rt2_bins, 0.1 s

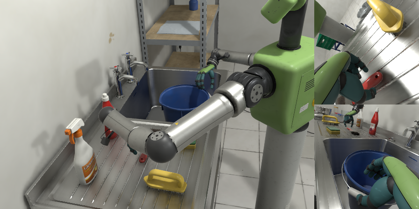R 577 -118 906, -45 33 -83, 13 94 30, 51, tips 15 14 124, 21 80 125, 4 80 125, -12 81 122, -27 82 109. L 323 495 931, 13 -17 -98, 78 63 -1, 26, tips 15 -18 124, 15 -76 126, 6 -43 74, -10 -40 67, -22 -39 60. Camera -525 956 1763, 71 -46 -53, -59 -81 -7

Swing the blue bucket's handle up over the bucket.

0 126 129 119 128 128 129 119 128 128 128 128 128 128 128 128 128 128 128 128 128 128 128 128 127 125 128 128 128 186 128 128 128 128 128 128 128 128 128 128 128 128 128 128 128
